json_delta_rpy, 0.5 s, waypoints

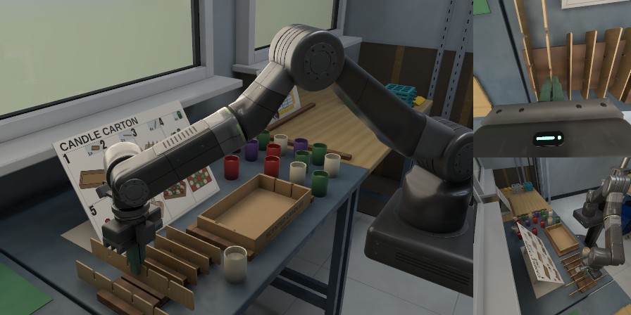R 497 530 74, 0 0 -100, 1 -100 0, 2. Base. Camera -53 966 625, 53 -74 -41, -81 -58 1

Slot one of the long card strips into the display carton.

{"arm": {"position": {"x": -1.1, "y": -66.9, "z": 50.2}, "rotation": {"roll": -0.3, "pitch": 0.2, "yaw": -15.4}, "grip": 0.00}, "base": {"forward": 0.0, "left": -0.2, "turn_left": 0.0}}
